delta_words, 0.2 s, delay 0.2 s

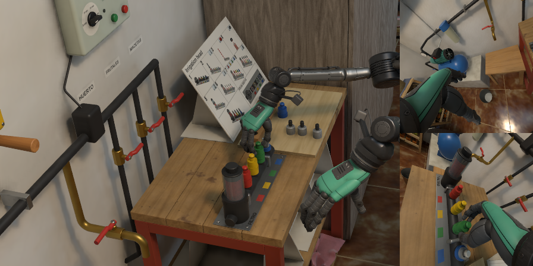R 54 1116 1629, 0 100 2, -84 1 -55, 32, tips 15 24 124, 24 70 126, 6 70 125, -10 40 62, -22 40 55. L 178 895 1040, 0 100 0, 99 0 15, 96, tips 15 12 123, 21 -106 124, 4 -106 125, -13 -107 122, -28 -104 102. Base. Camera 1970, -6 54 84, 99 11 0

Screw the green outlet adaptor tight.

R left 2 up 1 away 1 tipnear 1 ccw 47 tipleft 1 close 1t500500500i500500500m500500500r500500503l501500503 L right 0 B500500500
